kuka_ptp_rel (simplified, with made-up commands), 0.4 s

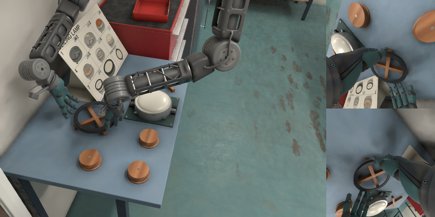R joints 30 11 -43 55 51 -94 97, 422 -80 95, -51 70 -50, -10 -63 -77, 40, tips 68 88 87, 34 137 102, 5 148 108, -22 140 103. L joints 10 12 -37 80 47 -76 147, 394 -12 95, 16 -86 -49, 53 -34 77, 39, tips 69 -88 86, 33 -135 106, 5 -148 108, -22 -139 103. Torso joints 622. Base. Camera 826 619 825, -57 -44 -69, -64 77 5

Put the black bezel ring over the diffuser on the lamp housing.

R: PTP_REL {A1 0.05, A2 -1.77, A3 -0.50, A4 -2.77, A5 -0.72, A6 1.84, A7 -0.43}
R: GRIP(40.1)
L: PTP_REL {A1 1.27, A2 -2.09, A3 -0.48, A4 -4.25, A5 -0.51, A6 1.68, A7 -1.17}
L: GRIP(39.5)
